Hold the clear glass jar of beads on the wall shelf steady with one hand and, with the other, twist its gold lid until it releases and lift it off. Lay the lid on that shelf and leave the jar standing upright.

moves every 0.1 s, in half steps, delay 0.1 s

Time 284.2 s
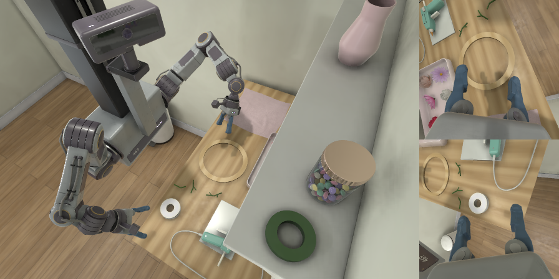C555 R438700305555582519498524403072e411624342 L504700401471580447457539582072e490654483

hold
R500498500 L500498500
R500492500e500492500 L500492500e500494500
R500484500e500484500 L500484500e500484500
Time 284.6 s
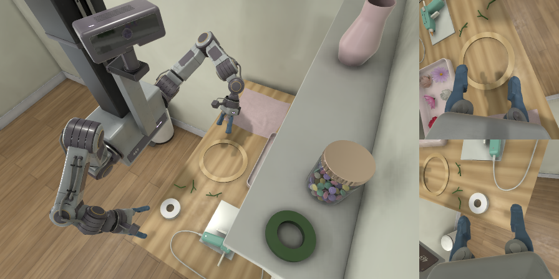C555 R438699305555582519498524403072e410624342 L504699401471580447457539582072e490654483

R500476500e500474500 L500476500e500474500
R500468500e502466499 L500468500e500466500
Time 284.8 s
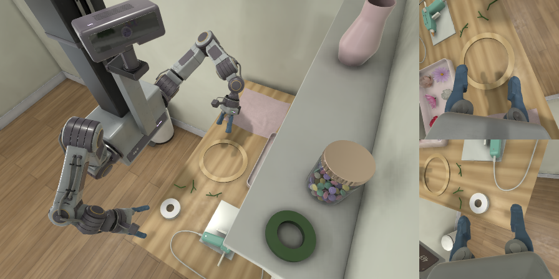C555 R438698305555582519498524403072e410623342 L504698401471580447457539582072e490653483

R500458500e502458499 L500458500e500458500
R500450500e500450500 L500448500e500450500
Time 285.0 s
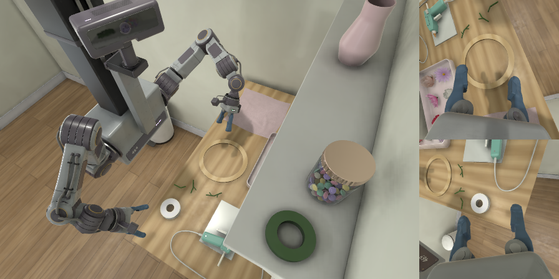C555 R438696305555582519498524403072e410621342 L504696401471580447457539582072e490651483

R500440500e497444503 L500440500e500444500
R500432500e493440505 L500432500e497440499
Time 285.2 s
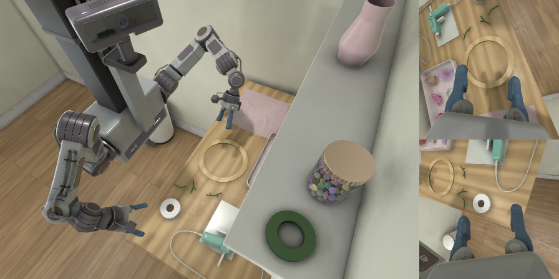C555 R438690305555582519498524403072e410615342 L504690401471580447457539582072e490645483

R500434500e495440504 L500434500e497438499
R500436500e497442503 L500436500e497440499
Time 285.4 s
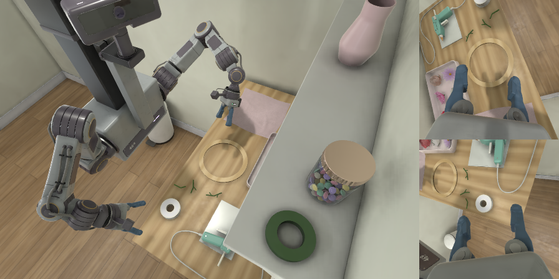C555 R438686305555582519498524403072e410612342 L504686401471580447457539582072e490642483

R500442500e498444501 L500442500e500442500
R500444500e500444500 L500444500e500444500
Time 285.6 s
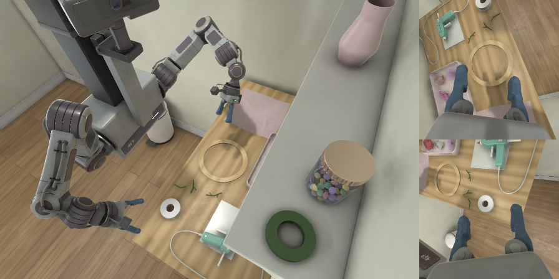C555 R438681305555582519498524403072e410608343 L504681401471580447457539582072e490637483

R500444500e500444500 L500444500e500444500
R500446500e502444499 L500446500e500444500
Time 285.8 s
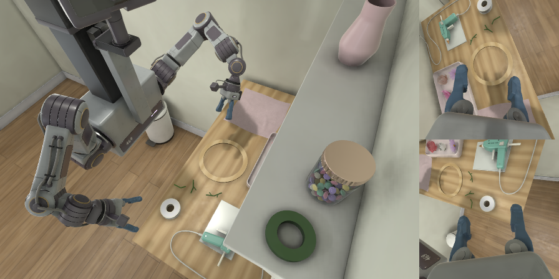C555 R438676305555582519498524403072e410603343 L504676401471580447457539582072e490633483

R500444500e500444500 L500444500e500444500
R500446500e502444499 L500446500e500444500
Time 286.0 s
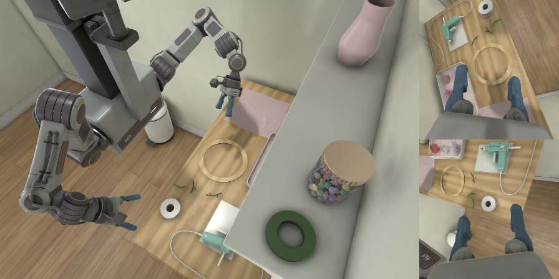C555 R438671305555582519498524403072e410597343 L504671401471580447457539582072e490626483

R500442500e500444500 L500444500e500444500
R500444500e500444500 L500444500e500444500
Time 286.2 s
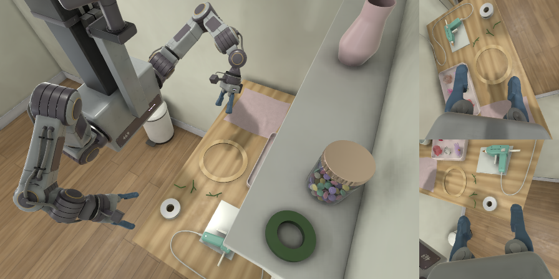C555 R438666305555582519498524403072e410592343 L504666401471580447457539582072e490622483

R500444500e500444500 L500446500e500444500
R500446500e501444497 L500446500e500446500
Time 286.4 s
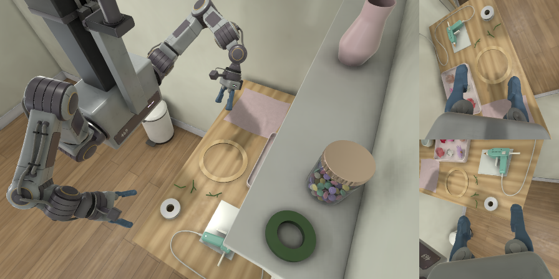C555 R438663305555582519498524403072e410590343 L504663401471580447457539582072e490619483

R500444500e500444500 L500444500e500444500
R500444500e500444500 L500442500e500444500
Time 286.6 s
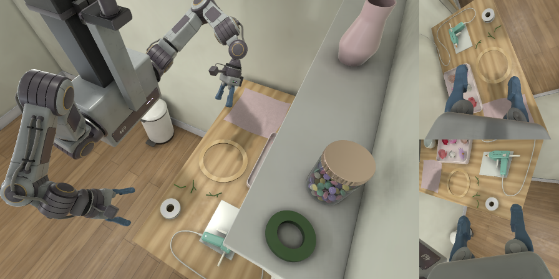C555 R438659305555582519498524403072e410585343 L504659401471580447457539582072e490615483

R500444500e500444500 L500444500e500444500
R500446500e500444500 L500446500e500444500
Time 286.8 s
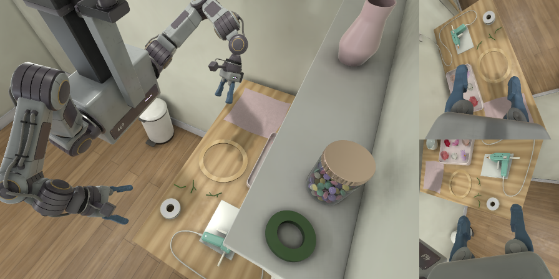C555 R438653305555582519498524403072e410579343 L504653401471580447457539582072e490608483

R500446500e500444500 L500446500e500446500
R500446500e501444497 L500446500e500446500
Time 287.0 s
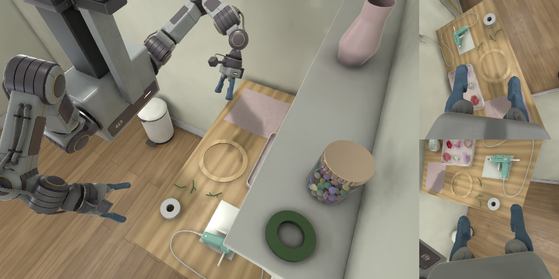C555 R438650305555582519498524403072e410577343 L504650401471580447457539582072e490606483

R500444500e500444500 L500444500e500444500
R500444500e500444500 L500444500e500444500
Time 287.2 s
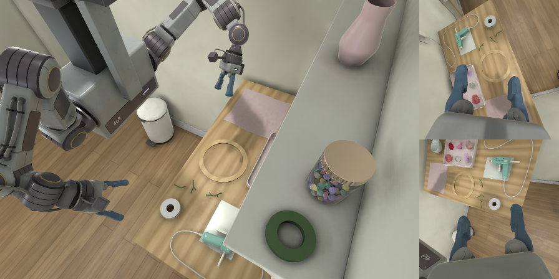C555 R438645305555582519498524403072e410572343 L504645401471580447457539582072e490602483

R500442500e498444501 L500442500e500444500
R500444500e500444500 L500444500e500444500
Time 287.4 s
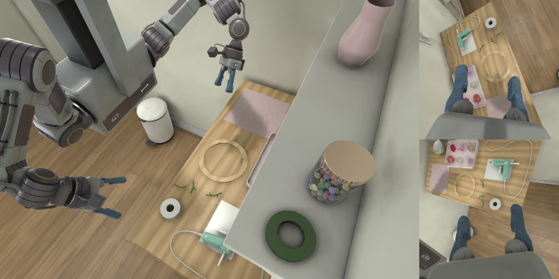C555 R438641305555582519498524403072e410568343 L504641401471580447457539582072e490597483

R500444500e500444500 L500444500e500444500
R500444500e500444500 L500444500e500444500
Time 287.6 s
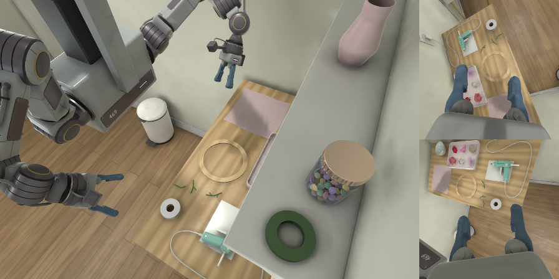C555 R438635305555582519498524403072e410561343 L504635401471580447457539582072e490591483

R500444500e500444500 L500444500e500444500
R500444500e500444500 L500444500e500444500
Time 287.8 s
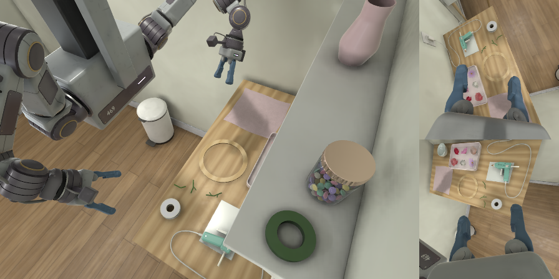C555 R438631305555582519498524403072e410557343 L504631401471580447457539582072e490586483

R500446500e502444499 L500446500e500444500
R500446500e502444499 L500446500e500444500
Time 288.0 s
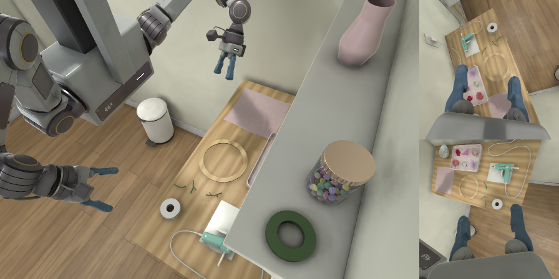C555 R438628305555582519498524403072e410554343 L504628401471580447457539582072e490584483

R500444500e500444500 L500444500e500444500
R500444500e500444500 L500444500e500444500
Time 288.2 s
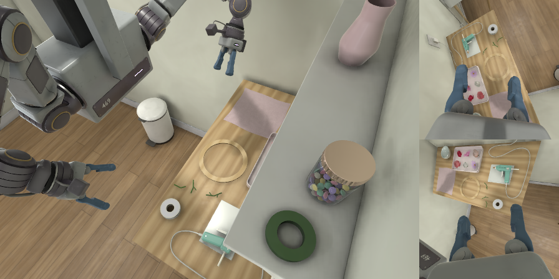C555 R438623305555582519498524403072e410550343 L504623401471580447457539582072e490579483

R500444500e500444500 L500444500e500444500
R500444500e500444500 L500444500e500444500
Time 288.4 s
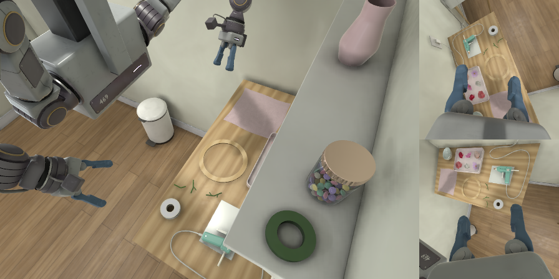C555 R438619305555582519498524403072e410545343 L504619401471580447457539582072e490575483

R500446500e501444497 L500446500e500446500
R500452500e505446496 L500452500e503448501
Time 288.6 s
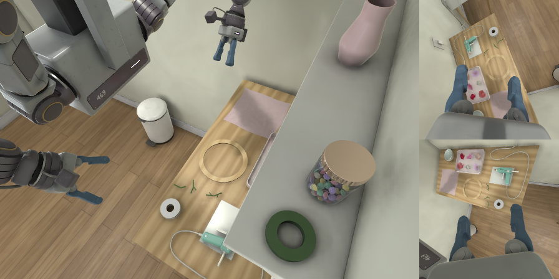C555 R438614305555582519498524403072e410541343 L504614401471580447457539582072e490571483

R500460500e506450493 L500460500e503452501
R500470500e504462494 L500470500e503462501
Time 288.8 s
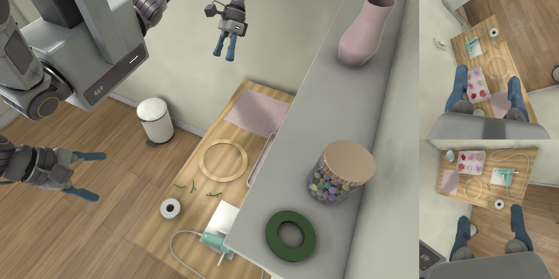C555 R438610305555582519498524403072e410535342 L505610401471580447457539582072e490564483

R500478500e503474497 L500478500e500474500
hold
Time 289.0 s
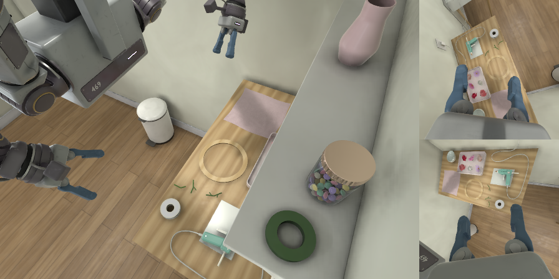C555 R438608305555582519498524403072e411533342 L504608401471580447457539582072e490563483

hold
hold
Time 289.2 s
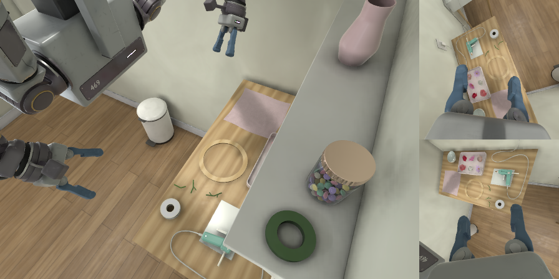C555 R438607305555582519498524403072e411532342 L504607401471580447457539582072e490561483

hold
B500496500
B500485500
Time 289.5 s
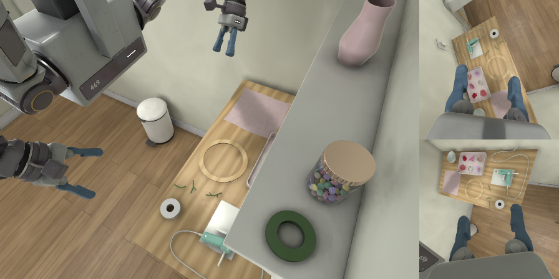C555 R438607305555582519498524403072e411531342 L504607401471580447457539582072e490561483

B500469500
B500454500
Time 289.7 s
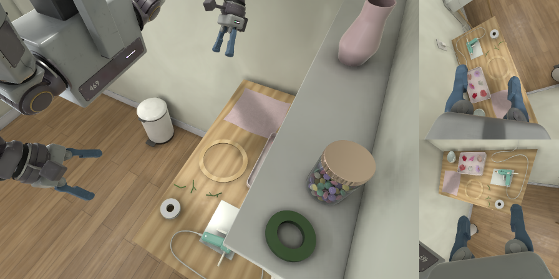C555 R437607304555582519498524403072e410531340 L504607399471580447457539582072e489561481

B500444499
B499441499
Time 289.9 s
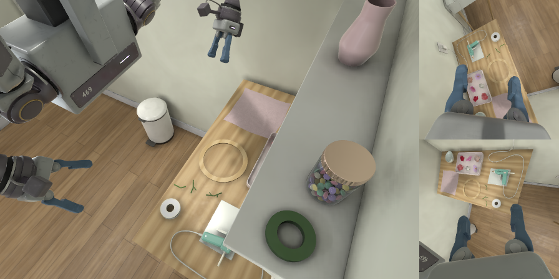C555 R431607293555582519498524403072e403531327 L498607389471580447457539582072e482561468

B499444499
B500452500
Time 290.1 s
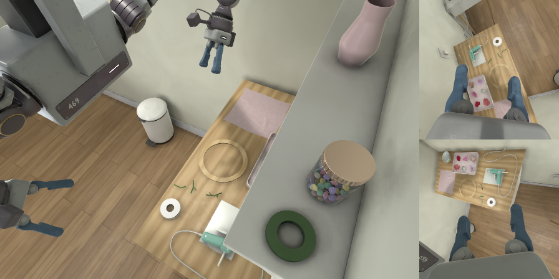C555 R427607285555582519498524403072e399531322 L493607380471579447457539582072e479561463

B500466500
B500483500
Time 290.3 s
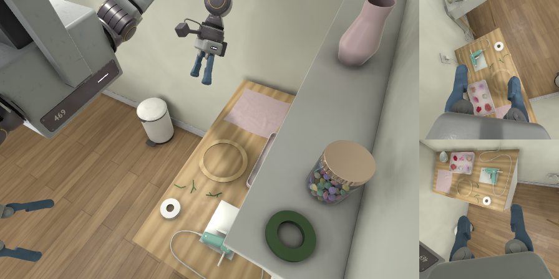C555 R420607274555582519498524403072e392531309 L487607369471580447457539582072e472561450

hold
hold
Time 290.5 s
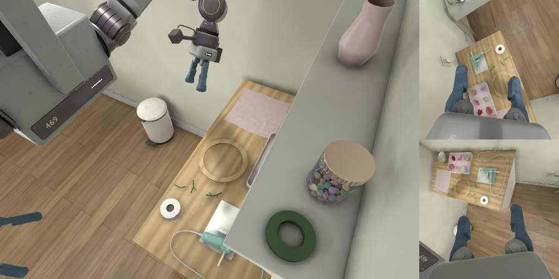C555 R419607271555582519498524403072e392531308 L485607367471580447457539582072e471561449

hold
hold
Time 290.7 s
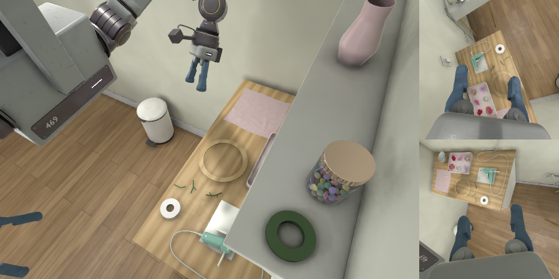C555 R419607272555582519498524403072e392531309 L486607367471580447457539582072e471561450

hold
R523498500495500498500 L509488490498492505500
